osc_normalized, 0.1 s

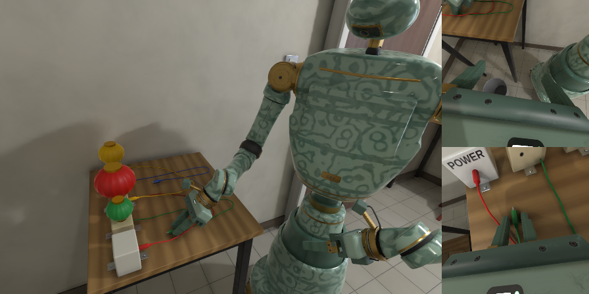R 511 -358 17, 58 -42 -70, -59 -80 0, 23. L 368 36 95, -19 -74 -64, -86 44 -25, 110. Base. Camera 901 33 584, -76 -47 -45, -55 83 6

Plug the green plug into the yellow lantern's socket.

[0.006, -0.004, 0.001, 0.000, 0.000, 0.000, 0.58, 0.000, 0.000, 0.000, 0.000, 0.000, 0.000, -1.00, 0.000, 0.000, 0.000]
